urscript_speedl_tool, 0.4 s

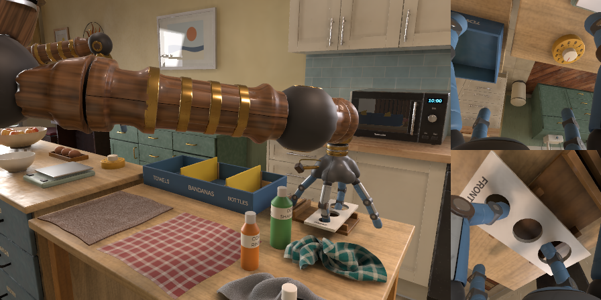R 313 398 892, 0 100 0, 60 0 80, 71, tips 0 -44 178, 126 0 172, 0 46 179, -125 0 173. L -412 168 1272, 10 97 24, -92 18 -36, 195, tips 0 110 179, 110 0 179, 0 -110 179, -110 0 179. Base. Camera 437, 0 23 97, 100 0 0

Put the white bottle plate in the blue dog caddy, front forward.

speedl(in_tool([0.000, -0.001, -0.023, 0.00, 0.00, 0.00]), a=5) # right
rq_move(182) # right
set_thumb([0.000, 0.000, 0.000]) # right
set_index([-0.004, 0.000, 0.003]) # right
set_middle([0.000, 0.000, 0.000]) # right
set_ring([0.009, 0.000, 0.005]) # right
speedl(in_tool([0.000, 0.000, 0.000, 0.00, 0.00, 0.00]), a=5) # left
rq_move(0) # left
set_thumb([0.000, 0.000, 0.000]) # left
set_index([0.000, 0.000, 0.000]) # left
set_middle([0.000, 0.000, 0.000]) # left
set_ring([0.000, 0.000, 0.000]) # left
set_base([0.000, 0.000, 0.000])
